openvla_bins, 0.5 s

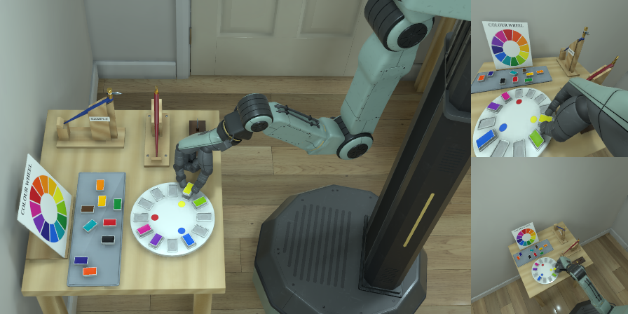R -112 65 1680, -18 89 43, -85 -36 38, 5, tips 20 38 149, 21 72 150, 8 53 83, -13 50 74. Camera 1460, 6 -58 -81

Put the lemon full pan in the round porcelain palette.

127 133 136 130 131 130 0 128 128 128 128 128 128 128 128 128 128 128 128
